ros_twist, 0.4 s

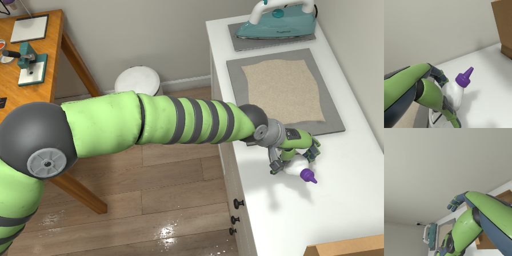R 554 -267 416, 67 72 -16, 65 -68 -34, 118, tips 15 -28 141, 23 110 144, 6 110 144. L 760 -92 86, -3 -14 -99, -84 55 -5, 70, tips 14 6 145, 23 -79 144, 6 -81 144. Camera 402 -116 825, 35 35 -87, 61 -79 -8

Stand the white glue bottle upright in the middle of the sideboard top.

right_twist: {linear: {x: 0.000, y: 0.000, z: 0.000}, angular: {x: 0.00, y: 0.00, z: 0.00}}
right_gripper: {position: 0.118}
right_thumb: {thumb_x: 0.000, thumb_y: 0.000, thumb_z: 0.000}
right_index: {index_x: 0.000, index_y: 0.000, index_z: 0.000}
right_middle: {middle_x: 0.000, middle_y: 0.000, middle_z: 0.000}
left_twist: {linear: {x: 0.026, y: -0.055, z: 0.037}, angular: {x: -0.58, y: 0.33, z: 0.21}}
left_gripper: {position: 0.055}
left_thumb: {thumb_x: 0.000, thumb_y: 0.000, thumb_z: 0.000}
left_index: {index_x: 0.000, index_y: 0.000, index_z: 0.000}
left_middle: {middle_x: 0.000, middle_y: 0.000, middle_z: 0.000}
